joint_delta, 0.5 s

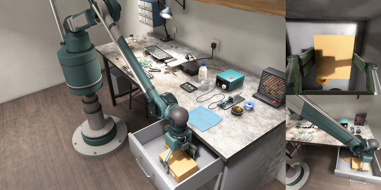R joints 84 73 131 0 90 6, 141 -1073 646, 0 0 -100, -100 0 0, 142. Torso joints 187. Camera -294 -1604 1543, 38 73 -57, 86 -51 -9

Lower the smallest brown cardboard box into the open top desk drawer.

R500423452500500500500
